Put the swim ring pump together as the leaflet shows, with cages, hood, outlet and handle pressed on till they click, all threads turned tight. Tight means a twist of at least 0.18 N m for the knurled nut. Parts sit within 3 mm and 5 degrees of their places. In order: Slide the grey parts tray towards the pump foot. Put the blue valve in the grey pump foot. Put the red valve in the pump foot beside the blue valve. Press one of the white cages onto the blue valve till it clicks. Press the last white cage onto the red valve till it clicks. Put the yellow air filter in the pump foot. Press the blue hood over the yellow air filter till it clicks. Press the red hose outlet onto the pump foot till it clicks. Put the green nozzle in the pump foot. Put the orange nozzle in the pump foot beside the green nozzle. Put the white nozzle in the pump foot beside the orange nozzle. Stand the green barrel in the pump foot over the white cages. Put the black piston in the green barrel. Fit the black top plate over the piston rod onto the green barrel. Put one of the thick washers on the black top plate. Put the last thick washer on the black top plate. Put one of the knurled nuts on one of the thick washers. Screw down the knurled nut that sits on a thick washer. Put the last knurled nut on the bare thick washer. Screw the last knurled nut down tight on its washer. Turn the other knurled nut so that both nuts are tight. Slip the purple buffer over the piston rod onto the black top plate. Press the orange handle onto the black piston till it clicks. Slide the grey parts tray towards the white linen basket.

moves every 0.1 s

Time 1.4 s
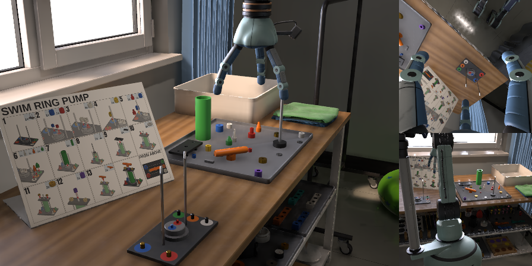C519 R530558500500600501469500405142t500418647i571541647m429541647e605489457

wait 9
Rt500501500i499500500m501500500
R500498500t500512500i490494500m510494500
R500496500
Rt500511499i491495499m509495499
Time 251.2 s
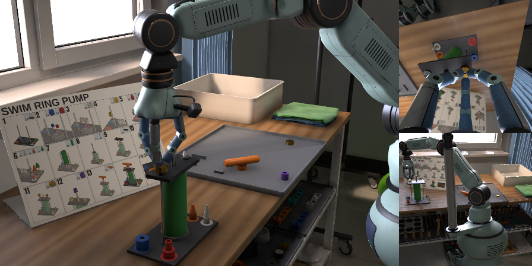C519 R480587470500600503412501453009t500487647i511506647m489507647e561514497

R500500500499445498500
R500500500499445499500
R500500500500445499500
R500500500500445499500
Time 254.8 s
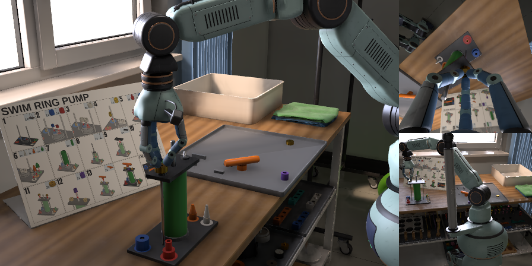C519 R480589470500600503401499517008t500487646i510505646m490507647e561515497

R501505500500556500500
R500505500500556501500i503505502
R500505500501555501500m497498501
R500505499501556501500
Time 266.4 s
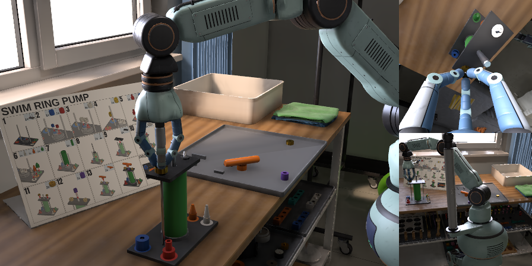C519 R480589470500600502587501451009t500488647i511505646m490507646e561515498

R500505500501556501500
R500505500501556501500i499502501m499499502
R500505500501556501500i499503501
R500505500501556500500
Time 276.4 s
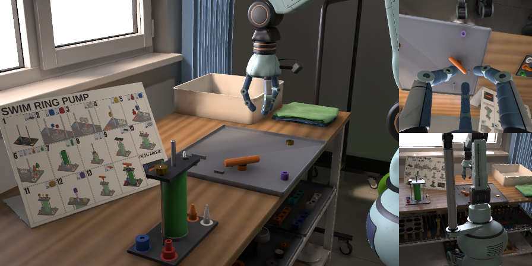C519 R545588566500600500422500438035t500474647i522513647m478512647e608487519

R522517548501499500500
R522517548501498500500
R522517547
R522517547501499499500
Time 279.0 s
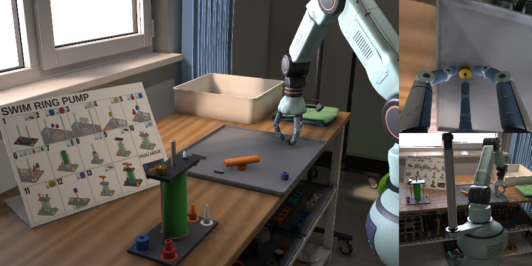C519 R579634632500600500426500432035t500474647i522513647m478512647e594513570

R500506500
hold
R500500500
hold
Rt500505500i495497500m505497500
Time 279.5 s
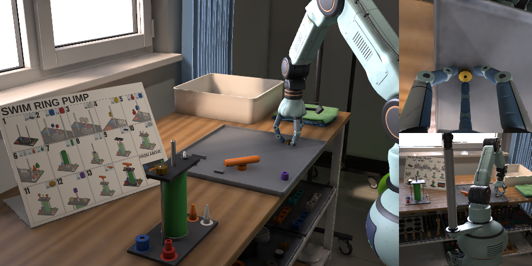C519 R579636632500600500426500432035t500474647i522513647m478512647e594513570

hold
Rt500505500i495497500m505497500
Rt500505500i495497500m506497500
Rt500505500i495497500m506497500
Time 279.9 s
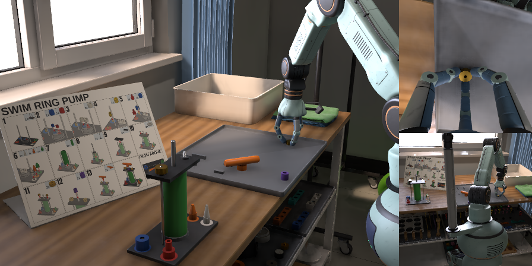C519 R579636632500600500426500432023t500480647i516510647m483510648e594513570

Rt500501499i498499499m503499499
Rt500504497i494496496m506496496
Rt500508496i490494494m511494494
Rt500510496i488493494m512493493
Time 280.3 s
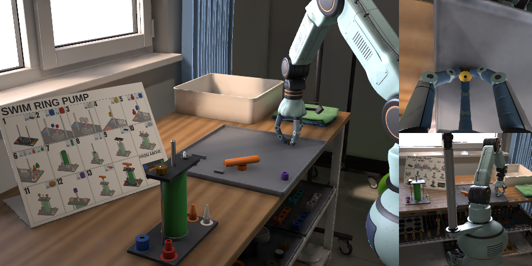C519 R579636632500600500426500432021t500481646i516509646m484509647e594513570

hold
Rt500506498i492495496m508496496
R500500500
hold
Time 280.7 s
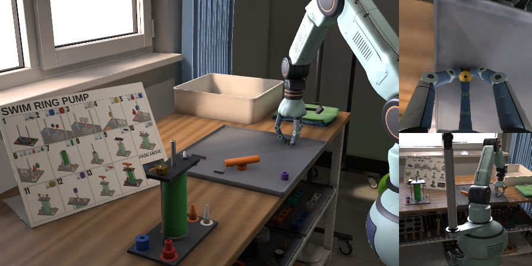C519 R579636632500600500426500432021t500481647i516509647m484509647e594513570

R500499500500499500500
R499490500
R497481498500499500500
R488474493500497500500
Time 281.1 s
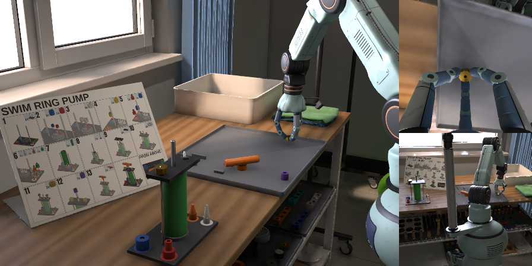C519 R578630631500600500427500431021t500481647i516509647m484509647e594511568

R477470488500494500500
R468471481500493500500
R463475473500492500500
R465478466499492500500
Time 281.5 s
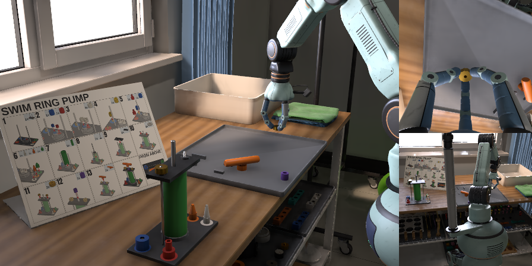C519 R564619621500600501436500424021t500481647i516509647m484509647e592505558

R469479462499492500500
R472479459500492500500t500508496i490495495m510495495
R473479456500492500500t500509496i489494495m511494495
R475480456499493500500
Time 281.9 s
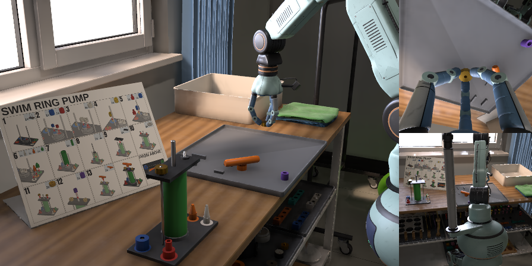C519 R551609603500600501445501416021t500481646i516509647m484509647e592498544

R476480456499493500500i489494494m511493494
R476480455499492500500
R476481454499492500500
R477481455499492500500
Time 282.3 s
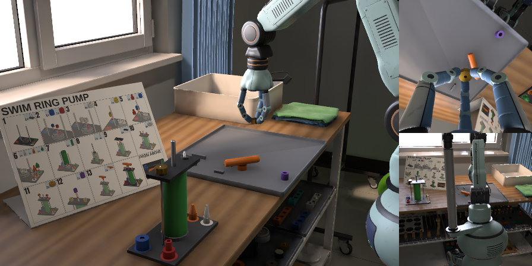C519 R541601583500600501455501411021t500481646i515510646m484508647e595493533

R477481454499492500500
R477482455499492501500
R476483454499492501500i489493495m512495495
R476483454499493500500
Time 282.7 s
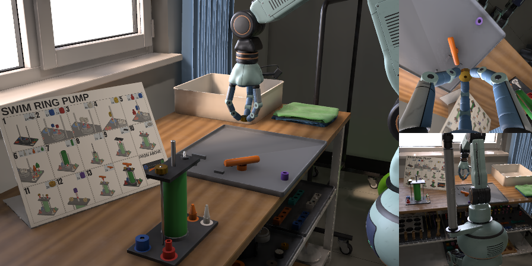C519 R531593563500600501466501406021t500481646i515510646m484509647e598491525

R476483454499493500500
R475483453499492500500
R476484454499492500500
R476484453499492500500
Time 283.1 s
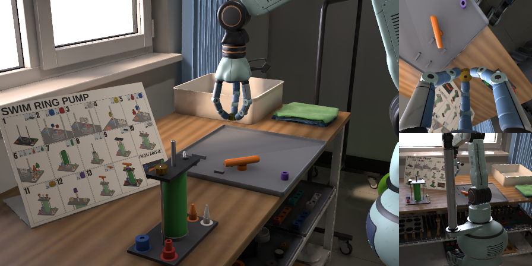C519 R521586542500600501477501403021t500481646i516509647m484509647e599490522

R476485453499492500500
R476485453499492500500
R475486453499492500500
R475487453499492501500
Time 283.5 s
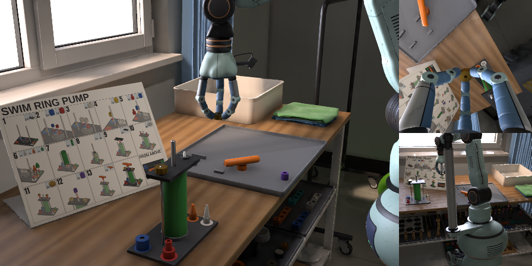C519 R510579522500600501489501401021t500481646i516509647m484509647e594491519

R475487453499492501500
R475488453499492500500
R474492454499493500500
R474499458499493500500
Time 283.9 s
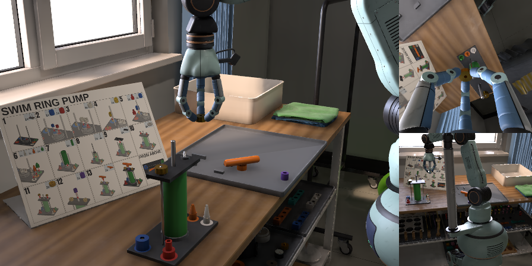C519 R500575504500600501499501400021t500481646i516509647m484509647e585495514

R476506463499493500500
R481514473499494500500
R487519484499496501500
R493518493t500507497i490494495m510495495
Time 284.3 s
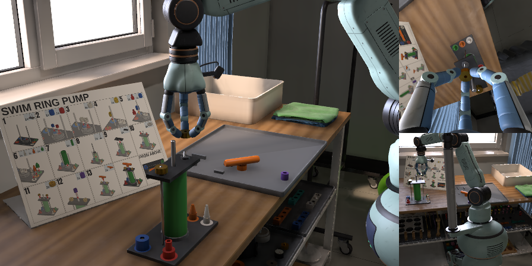C519 R492581491500600500508500400021t500481646i516509647m484509647e575501510

R498514498t500506498i491495496m509495496
R500507500i492495496m508496496
hold
R500500501
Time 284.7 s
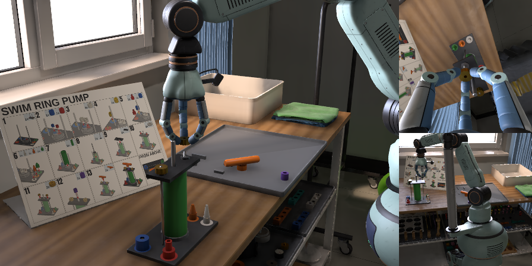C519 R492584491500600500508500400021t500481647i516509647m484509647e575502509

hold
R500500500
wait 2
R500501500
R500504500
R500506500
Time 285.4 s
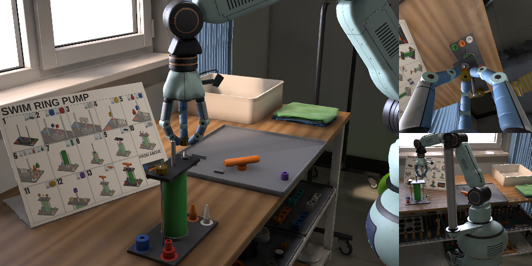C519 R491585491500600500508500400021t500481647i516509647m484509647e574502509

R501506501
R501505501
R500505500501500500500
R500505500
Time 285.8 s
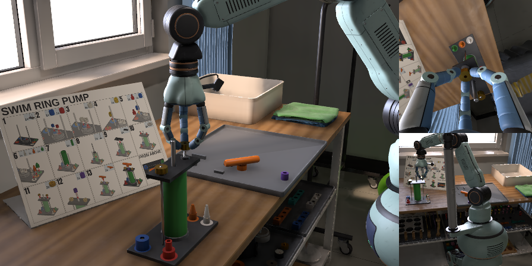C519 R492587491500600500508500400021t500481647i516509647m484509647e574502509

R500504500
R500503500
R500503500
R500504500
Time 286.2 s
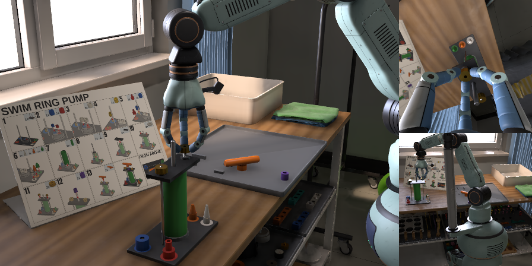C519 R492589491500600501508501400021t500481647i516509647m484509647e574502509

R500504500
R500504500
R500504500
R500503500
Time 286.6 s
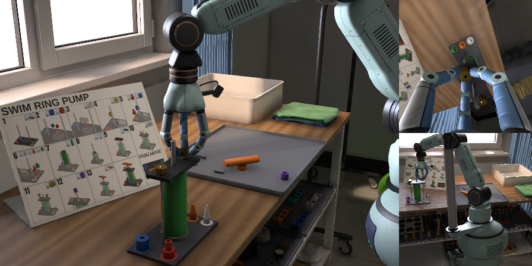C519 R492591491500600501508501400021t500481647i516509647m484509647e573503509

hold
hold
R500501500500521500500
R500501500500542500500
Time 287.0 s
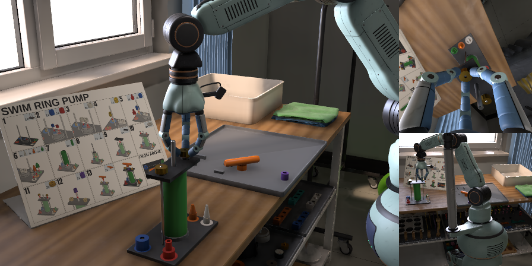C519 R492591491500600501487501401021t500481647i516509647m484509647e573503509

R500501500500550500500t500507497i491496496m508495496
R500501500500551500500t500508497i489496495m509494496
R500500500500551500500t500509496i488495494m510493495
R500500500501547500500
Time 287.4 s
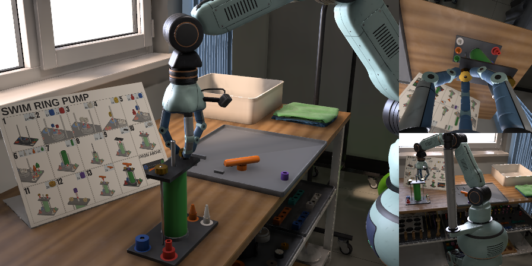C519 R492591491500600501422500437021t500481646i516509646m484509647e573503509

R500501500501530500500m511493495
hold
Rt500507497i490496496m509494496
Rt500508497i489495495m510494495
Rt500506497i491496496m508495496
Rt500502499i497498499m503498499
Rt500499500i501500500m499501500
Rt500497500i502501500m498501500
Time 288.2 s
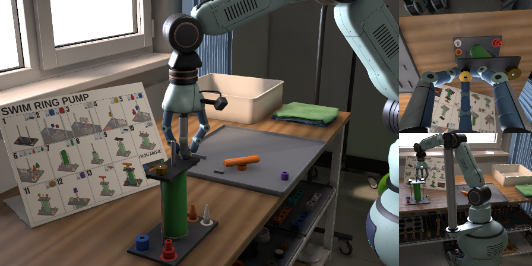C519 R492591491500600501413501451023t500480646i517510647m483510647e573503509

Rm498501500
hold
Rt500501500
Rt500501500
R500498500
